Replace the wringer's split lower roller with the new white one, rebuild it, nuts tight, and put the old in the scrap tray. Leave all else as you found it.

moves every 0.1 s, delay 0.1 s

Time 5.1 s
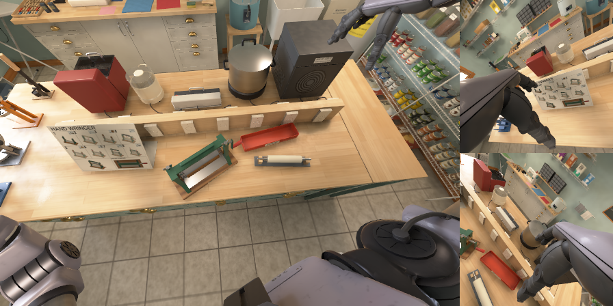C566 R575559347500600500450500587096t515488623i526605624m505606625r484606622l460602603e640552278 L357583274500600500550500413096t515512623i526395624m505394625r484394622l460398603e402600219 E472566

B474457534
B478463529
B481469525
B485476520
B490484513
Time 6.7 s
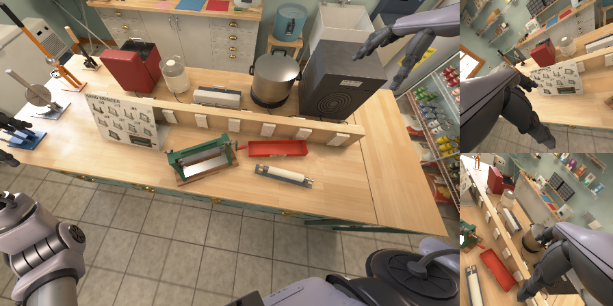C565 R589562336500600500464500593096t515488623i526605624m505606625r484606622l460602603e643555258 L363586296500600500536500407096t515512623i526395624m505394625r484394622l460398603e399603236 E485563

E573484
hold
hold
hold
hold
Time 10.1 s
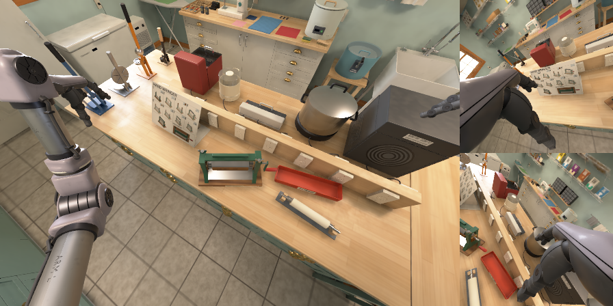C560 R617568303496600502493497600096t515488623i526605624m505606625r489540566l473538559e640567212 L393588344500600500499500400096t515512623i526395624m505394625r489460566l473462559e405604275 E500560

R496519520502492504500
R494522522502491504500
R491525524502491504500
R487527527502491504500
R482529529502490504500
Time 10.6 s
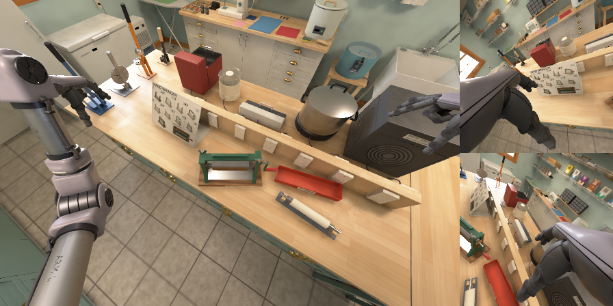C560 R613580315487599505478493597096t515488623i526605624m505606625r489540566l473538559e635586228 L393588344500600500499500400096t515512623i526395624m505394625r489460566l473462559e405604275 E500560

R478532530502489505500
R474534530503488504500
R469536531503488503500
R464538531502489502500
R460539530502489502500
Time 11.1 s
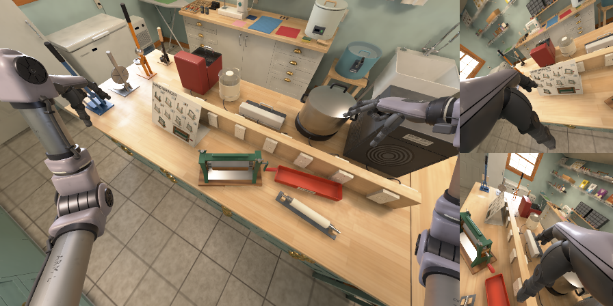C560 R598598332479598505459487590096t515488623i526605624m505606625r489540566l473538559e618608247 L393588344500600500499500400096t515512623i526395624m505394625r489460566l473462559e405604275 E500560

R456540528503488501500
R453540526503488500500
R449539524502489499500
R446536520501489498500
R444533515501489498500
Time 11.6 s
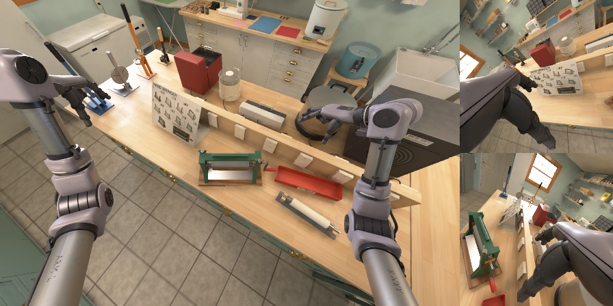C560 R573619345478598504441484579096t515488623i526605624m505606625r489540566l473538559e590623261 L393588344500600500499500400096t515512623i526395624m505394625r489460566l473462559e405604275 E500560

R443530512502488498500
R445526508502489498500
R446521505501489498500
R448518501501489498500
R450514500501490499500
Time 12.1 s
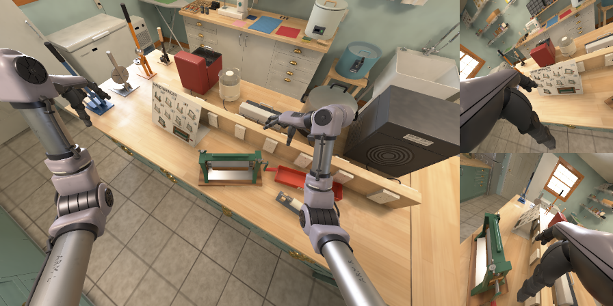C560 R543632349481598502425484564096t515488623i526605624m505606625r489540566l473538559e562629266 L393588344500600500499500400096t515512623i526395624m505394625r489460566l473462559e405604275 E500560

R456512498501491499500
R461508497501492499500
R468506496501493499500
R474504497500494499500
R482503498500496499500
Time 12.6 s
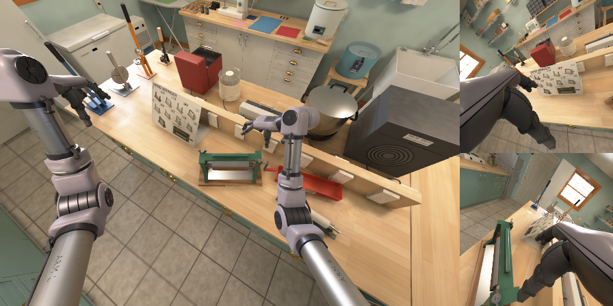C560 R524637348482598500416485553096t515488623i526605624m505606625r489540566l473538559e545629266 L393588344500600500499500400096t515512623i526395624m505394625r489460566l473462559e405604275 E500560

R489501499
hold
R499500500
hold
hold
R500509500t500503501i500498501m500497500 L508506501500503500500t500497501i500502501m500503500
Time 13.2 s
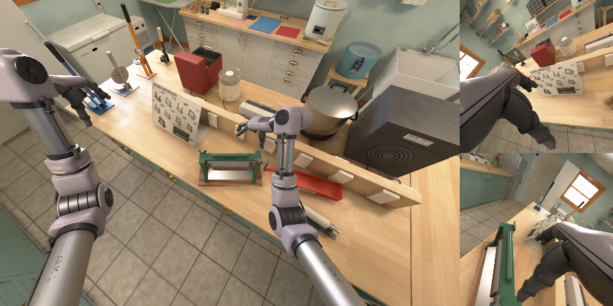C560 R521637347483599500415485551096t515488623i526605624m505606625r489540566l473538559e543628266 L393588344500600500499500400096t515512623i526395624m505394625r489460566l473462559e405604275 E500560

R500518500t500505501i500495501m500495500 L517513502501506499500t500495501i500505501m500505500
R500527499500499500500m500495500 L527521502501509498500m500505500
R500530500t500504501i500495500m500495500 L534526503501512498500t500496501i500505500m500505500
R500527500t500504500i500496500m500495500 L539530504501514498500t500497500m500501500
R500519500t500508502i500497501m500497501r500500499 L540531504501514498500t500492502i500503501m500503501r500500499
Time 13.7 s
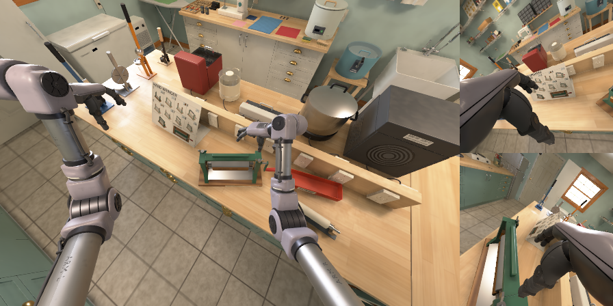C560 R521649347483599500415485550091t515493624i525599625m505600625r489540566l473538559e543632263 L406597345502600501484502401091t515507624i525401625m505400625r489460566l473462559e411614272 E500560

R499510500t500501500i500499500m500499500r500500499 L542532505501515497500t500499500i500501500m500501500r500500499
Rt500501500i500499500m500499500 L543533505501515497500t500499500i500502500r500499500
R500500500t500507501i500495501m500495500r500500499l500500499 L541531504502515497500t500492501i500505501m500504500r500500499l500500499
Rt500499500i500501500m500499500r500500501l500500501 L542532504502515497500t500501500i500499500m500501500r500500501l500500501
Rt500501500i500499500m500499500r500500501l500499500 L541532504501515498500t500498500i500501500m500502500l500501500
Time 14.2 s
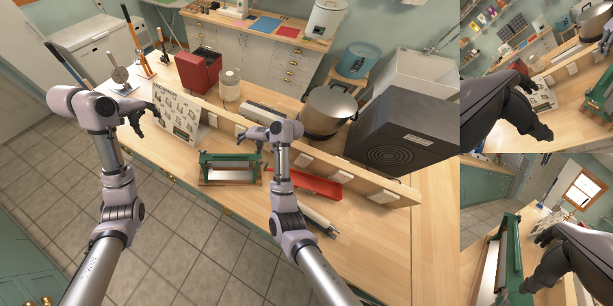C560 R521652347483599500415485551080t515500625i525595626m505595626r489540565l473538559e543632262 L428614347507600503458505409081t515500625i525405626m505403626r489460565l473462559e424625269 E500560

Rt500505500i500497500m500497500r500500499l500500498 L541532505501514498500t500495500i500503500m500504500r500500498l500500498
Rt500497499i500502499m500501499r500500501l500500499 L542532505501514497500t500503500i500498500m500500499r500500501l500500499
Rt500497499i500502499m500502500r500500501l500500501 L541532504501515497500t500504499i500498500m500499500r500500501l500500501
Rr500500501 L541531504502515498500i500497499r500500501
Ri500501500l500500501 L542533504502515498500l500500501
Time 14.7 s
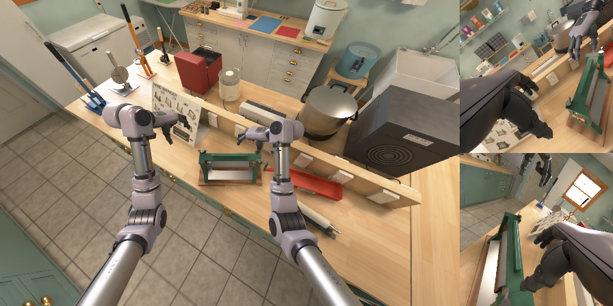C560 R521652347483599500415485550084t515498625i525596625m505596625r489540567l473537559e543632262 L450631350512599502435509424084t515503625i525403626m505404625r489460566l473463559e440630266 E500560

L541531504501514497500
L541531505501515497500
L538529504501514498500
L535526504502512498500
L526519503502508498500
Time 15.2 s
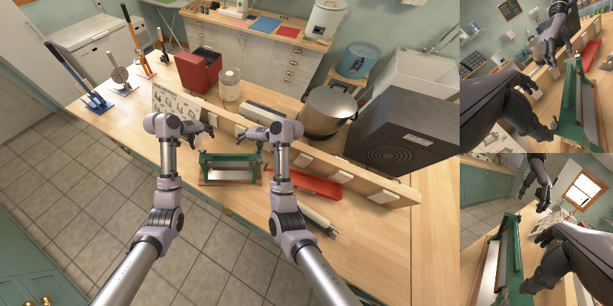C560 R521652347483599500415485551085t515497624i525597625m505597626r489540566l473537560e543632262 L472648352516599500418513444085t515504624i525403625m505403625r489460566l473463560e451630266 E500560

L519514502501506499500
L509507501500503500500
hold
hold
hold
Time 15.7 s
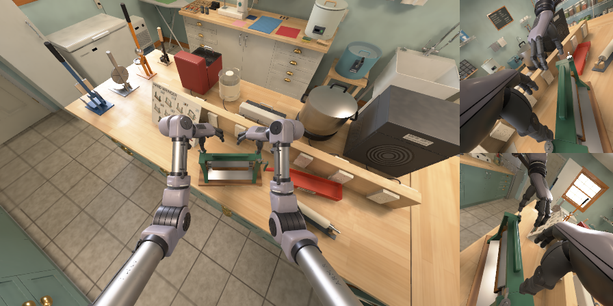C560 R521652347483599500415485550085t515497624i525597625m505597626r489540566l473537560e543632262 L479652352517599500414515451085t515504624i525403625m505403625r489460566l473463560e454629266 E500560

hold
R500507499 L500506499
R500513497 L500513499
R500515496500501501500 L500515499500501500500
R499513498 L500512500
R500511500 L500510500
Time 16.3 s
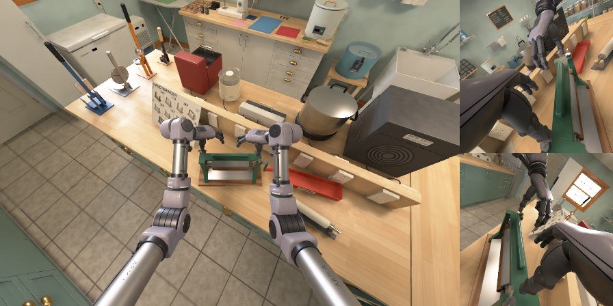C560 R521658346482598500416484551085t515497624i525597625m505597626r489540566l473537560e543635259 L479658352517599500414515451085t515504624i525403625m505403625r489460566l473463560e454630265 E500560

R499510500 L500509500
R498506498 L502506502
R496502495 L504502505
R496500493 L504500507
R497499492 L503499508
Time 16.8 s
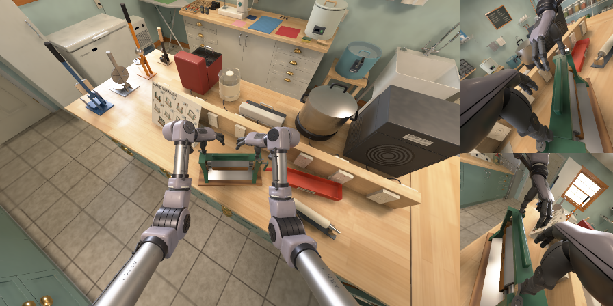C560 R520661345482598500416484551085t514497624i525597625m505597626r489540566l473537560e542636257 L480660353517599499414515451086t515504624i525403625m505403625r489460566l473463560e454629266 E500560

R499500491 L501499508t499499500
R500500492500500500500t502499500 L500499509
R501500492t503498500 L498500510t498497500
R502500492 L496500510501500500500t497496501
R504501492t503497500 L494500508
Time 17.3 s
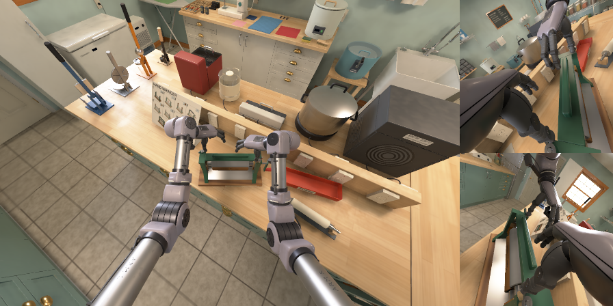C560 R519660341482598501415484551084t514499625i525597625m505597626r489540566l473537560e541638254 L480660358517599500414515451086t517504624i525403625m505403625r489460566l473463560e453625270 E500560

R506500494 L493500507t496498500
R507500495t502496499 L491500505t496500500
R507500496 L490500503
R505501497t501495499 L493500501t497503499
Rt500495499 Lt497504499
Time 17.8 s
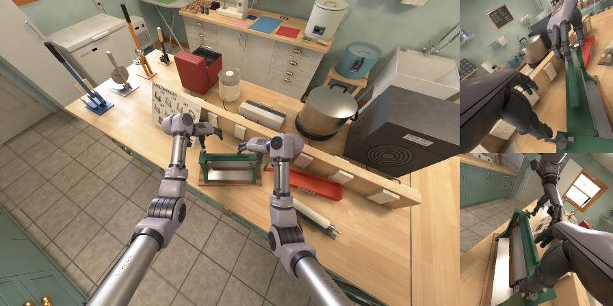C560 R522660338482598501415484551084t517499625i525597625m505597626r489540566l473537560e543640252 L476660361517599500414515451081t515499625i525403625m505403625r489460566l473463560e451623272 E500560

Rt499495499 Lt498505499
Lt498505499
Rt498496499 Lt499505499
hold
Rt498496499 Lt500505499
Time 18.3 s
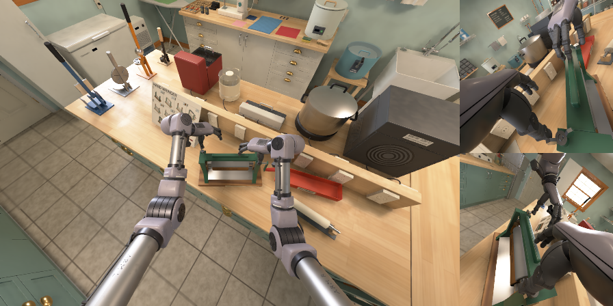C560 R522661338482598500416484551086t517496624i525597625m505597626r489540566l473537560e544640252 L476660361517598500414515451084t513502625i525403625m505403625r489460566l473463560e451623272 E500560

hold
Rt498497500 Lt501504499
Rt498498500 Lt501504499
Rt497498500
Lt502504499
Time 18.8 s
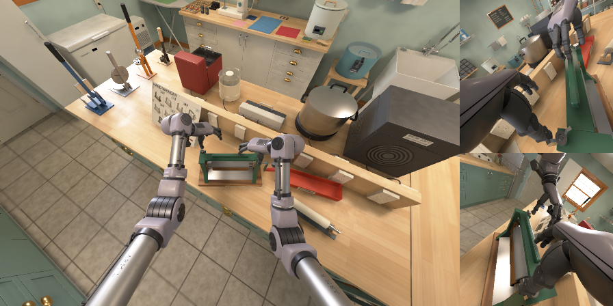C560 R522661338482598500416484551087t516495625i525597625m505597626r489540566l473537560e544640252 L476660361517598500414515451085t514504624i525403625m505403625r489460566l473463560e451623272 E500560

Rt497499499
Lt502503499
hold
R503499500t498500499 L497500499
R508499500 L492500498t502503500
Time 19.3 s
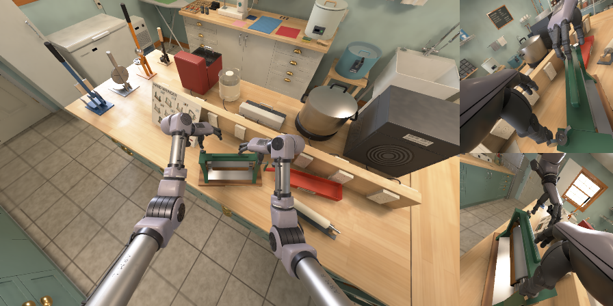C560 R522661338482598500416484551087t515496624i525597625m505597626r489540566l473537560e544640252 L476660361517598500414515451085t514504624i525403625m505403625r489460566l473463560e450623272 E500560

R511499501 L489500496
R512500503 L489500494
R511500506 L491500491
R509500508t498497500 L495500489
R506500510t498497500 L498500488
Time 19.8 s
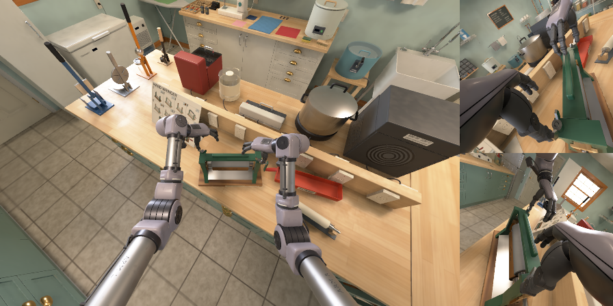C560 R528660339482598500416484551085t515497624i525597625m505597626r489540566l473537560e549639254 L471660358517599500414515451086t515504624i525403625m505403625r489460566l473463560e448627269 E500560

R503500511 L501500488
R500500511 L504500489t501502500
R498500511 L507500490t501501500
R495499510t498502501 L509500492t501499500
R492499509t498503501 L511500495
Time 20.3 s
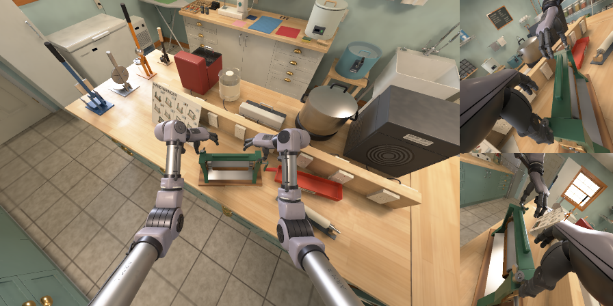C560 R528660345482598500416484551090t515493624i525597625m505597626r489540566l473537560e549636258 L472660352517599500414515451089t514507624i525403625m505403625r489460566l473463560e450632264 E500560

R490500506t499505501 L512500498t502497500
R488500504t499506501 L513500501
R489500501t500507501 L511500504t503495501
R489499499t501507501 L510499506
R489500496t502507501 L508499509t501495501
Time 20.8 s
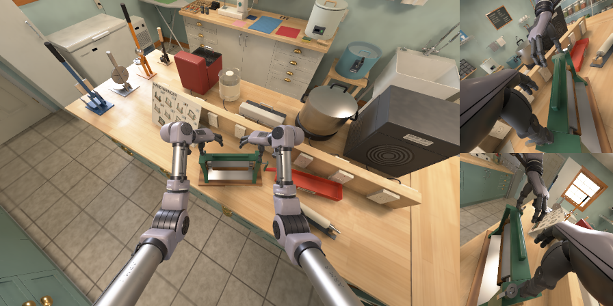C560 R523660347482598500415484551088t512495624i525597625m505597626r489540566l473537560e545635260 L478660352517599500414515451088t516506624i525403625m505403625r489460566l473463560e454631264 E500560

R490500493 L506499511
R493500490t503504501 L502499512t499494502
R495500489t504503501 L499500512t499494502
R498501489t504501500 L495500512t498495501
R501501489t504499500 L493500511t497496500
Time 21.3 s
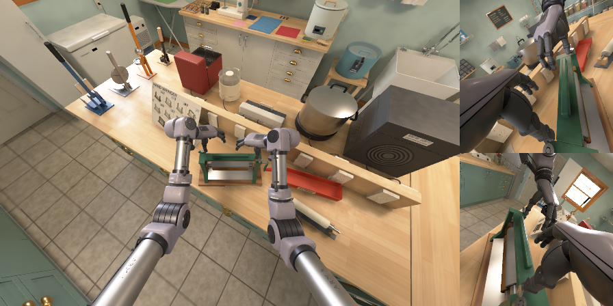C560 R519660343482598501415484551081t513501625i525597625m505597626r489540566l473537560e541637256 L480660358517598500414515451084t518502625i525403625m505403625r489460566l473463560e453626269 E500560

R504500489t504497500 L491500508t496498500
R506500490t503496500 L489500505t496501499
R508500492t503495499 L487500502t496503499
R510501494t501494499 L487500499t496505499
R512501497t500493499 L489500496t497506499
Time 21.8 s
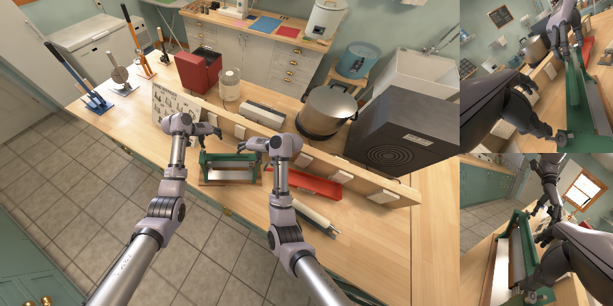C560 R522660338482598501415484551081t518501625i525597625m505597626r489540566l473537560e544640252 L474660360517598500414515451080t515498625i525403625m505403625r489460566l473463560e450624271 E500560

R512500500t499493499 L490500493t498507499
R512499504t498494499 L492500491t499507499
R511500506 L495501489t500507499
R509500508t497496499 L498501488t501506499
R506500510t497497499 L501500488t502505499
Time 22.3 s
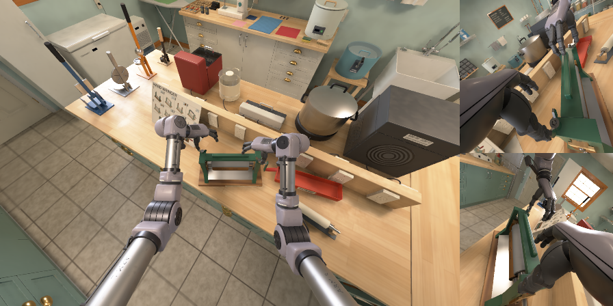C560 R528660339482598500416484551087t518495625i525597625m505597626r489540566l473537560e549639254 L471660357517599501414515451085t512503624i525403625m505403625r489460566l473463560e448628268 E500560

R503499511t496498499 L504500489t503504499
R500499512t496500499 L507500490t504502499
R498500511 L509500492
R495499510t497503500 L511500494t504499500
R492499509t497504501 L512500498t504498501
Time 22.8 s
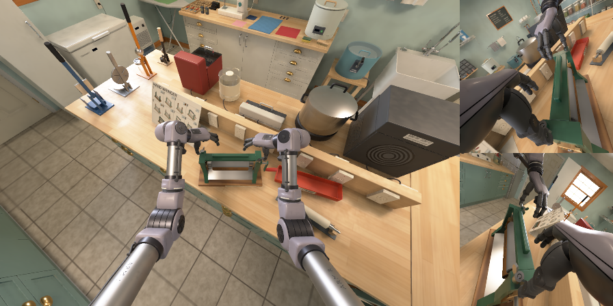C560 R528660345482598500416484551090t515493623i525597625m505597626r489540566l473537560e549636258 L474660351517599500414515451089t514507623i525403625m505403625r489460566l473463560e450632264 E500560

R490499507t497504501 L513500501t503497501
R489500504t498505501 L512499504t503496501
R489501501t500506501 L510499506t502494502
R489500499t501507501 L508500509
R489499496t502507502 L506500511t500493502
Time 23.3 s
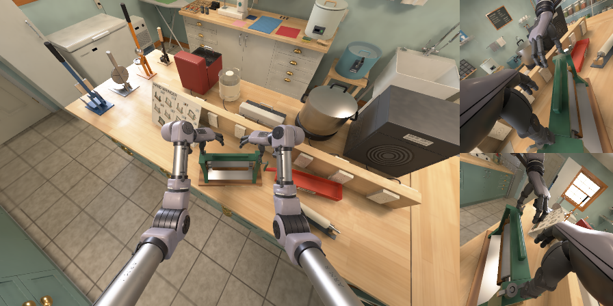C560 R523660347482598500415484551088t512494623i525597625m505597626r489540566l473537560e545634260 L479660353517599500414515451089t517507624i525403625m505403625r489460566l473463560e454630265 E500560

R490500493t503506502 L502499512t499493501
R492501491t504505501 L498500512t498494501
R495500489 L495500512t497495500
R498500488t504502500 L493500510
R501500488t504499500 L491499508t496499500
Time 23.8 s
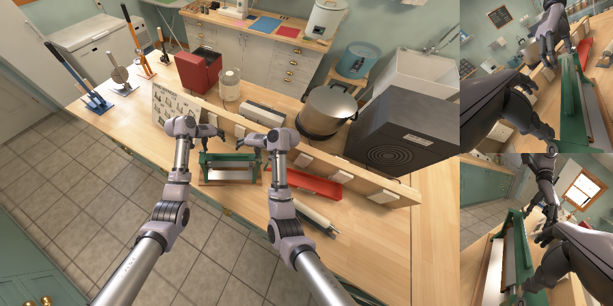C560 R519660343482598501415484551081t513501625i525597625m505597626r489540566l473537560e542637256 L479660359517598500414515451082t518500625i525403625m505403625r489460566l473463560e453625270 E500560

R503500489t504497500 L489500505t496501500
R506501491t504496500 L488500502t495503499
R509501492t503495500 L488500499t496504499
R511501494t502494499 L489500496t496506499
R512501497t501494499 L489501493t498507499
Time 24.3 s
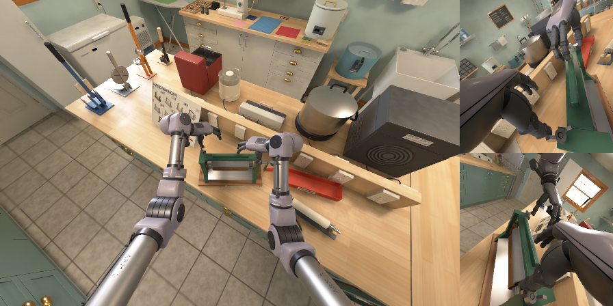C560 R523660338482598501415484551082t518501625i525597625m505597626r489540566l473537560e544640252 L473659360517598500414515451080t514499625i525403625m505403625r489460566l473463560e449624271 E500560

R511500500t499493499 L491501491t499507499
R511499503t498494499 L494500489t500506499
R511499506t497494499 L498500488t501506499
R509500508t497496499 L501500488t502505499
R506500510t496497499 L504500489t503504499
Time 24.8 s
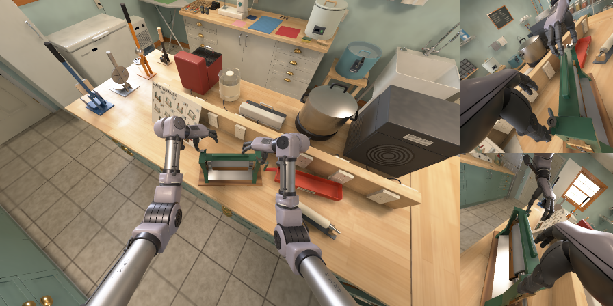C560 R528660339482598500416484551087t518495625i525597625m505597626r489540566l473537560e549639254 L470659355517599500414515451086t512504624i525403625m505403625r489460566l473463560e448629267 E500560

R503500511t496499499 L507500489t504502499
R501499512t495500499 L510500492
R498499511t496502500 L512500495t504499500
R495499510t496503500 L512500498t504498501
R492500509t497504501 L512500501t503497501
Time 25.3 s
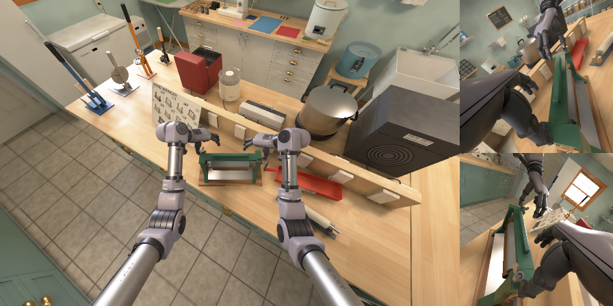C560 R528660345482598500416484551090t514492623i525597625m505597626r489540566l473537560e549636258 L475659351517599500414515451089t515508623i525403625m505403625r489460566l473463560e451632264 E500560

R491500507t498505501 L512500504t503496501
R489499505t499506501 L511499507t502494501
R488500501 L508500509
R488500499t501507501 L505500510t500494501
R489500496t502506501 L502499512t499494501
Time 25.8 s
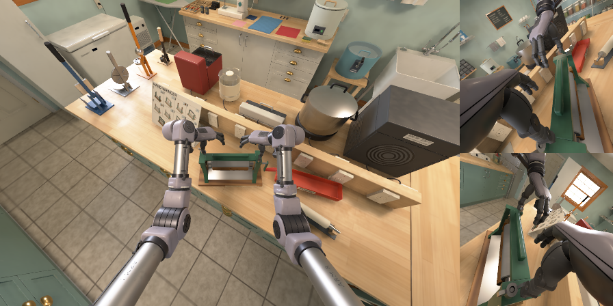C560 R523660347482598500415484551088t512494624i525597625m505597626r489540566l473537560e545634260 L480660354517599500414515451088t518506624i525403625m505403625r489460566l473463560e454629266 E500560

R491500493t503506501 L500499512t498494502
R493500491t504505501 L496500511t498500500
R494500489t505504501 L493500509
R497500488t505502501 L490500508
R501501488t504499501 L489500505t499502500
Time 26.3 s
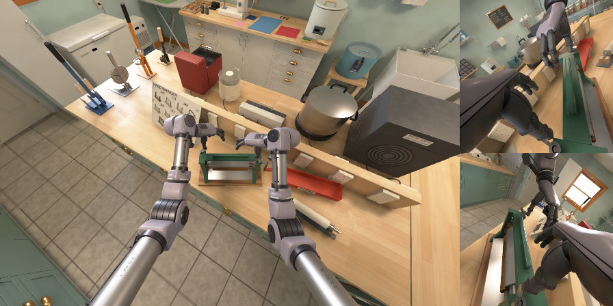C560 R519659343482598501415484551082t515501625i525597625m505597626r489540566l473537560e541637256 L478659360517598500414515451084t516502624i525403625m505403625r489460566l473463560e452624271 E500560

R502500492t500497500 L492500503
Rt499496500
Rt498497499 L499500500
hold
hold
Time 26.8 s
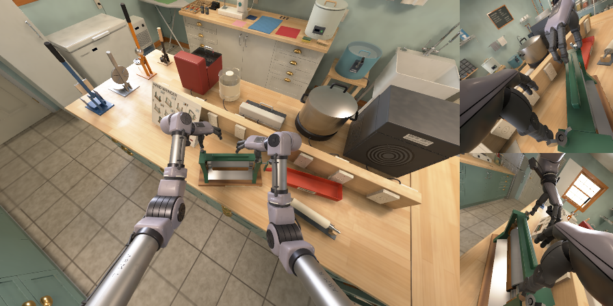C560 R520660340482598500415484551085t515497625i525597625m505597626r489540566l473537560e541638254 L476659361517599500414515451086t515504625i525403625m505403625r489460566l473463560e450623272 E500560

hold
hold
hold
R500496500t500502500i500498500m500499500 L501496500t500499500i500503500m500501500
R500491501t500506500i500495500m500495500 L502491500t500496500i499506500m500505500
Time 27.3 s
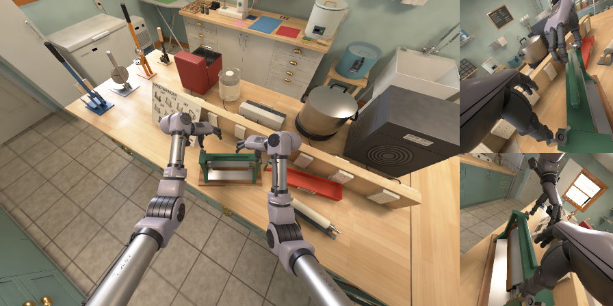C560 R520659340482598500415484551086t515497624i525597625m505597626r489540566l473537560e541638254 L476659361517599500414515451085t515504625i525403625m505403625r489460566l473463560e451623272 E500560

R500489501500500499500t500509500i499492500m500492500 L501488500t500492500i499509500m500508500
R502490500t500511500i499490500m500489500 L499489498t500490500i499510500m500511500
R506493498500501498500t500511500i499489500m500489500 L496494495500501502500t500490500i499511500m500511500
R510497497500502498500t500511500i499489500m500489500 L494498492500502503500t500490500i499511500m500511500
R511500496500502497500t500511500i499489500m500489500 L492500490500502503500t500490500i499511500m500511500
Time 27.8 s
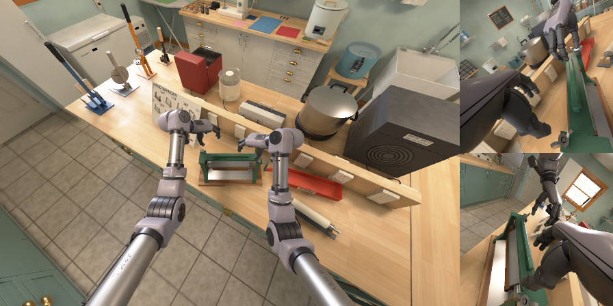C560 R521655340484599501416486552059t515510624i524584626m505584626r489540566l473537560e542638255 L475655359516599500413514452060t515492625i524417625m505416625r489460566l473463560e451624271 E500560

R511500496500502497500t500510500i499489500m500489500 L491500491500502503500t500491500i499506500m500511500
R511500497500502497500t500502500i500498500m500498500 L491500492500502502500t500491500i500505500m500505500
R512500497499502497500t501513498i499493499m500493498r500500498l500500498 L492500491499502502500t500501500i500501500m500501500
R512500496499502497500t500499500i500498500m500498500r500500499l500501500 L492500491499502503500t501493499i499506500m500505499r500500499l500500499
R512500496500502497500t500502500m500497500r500499500l500500501 L491499491500502503500t500499500i500501500m500502500r500500501l500499500
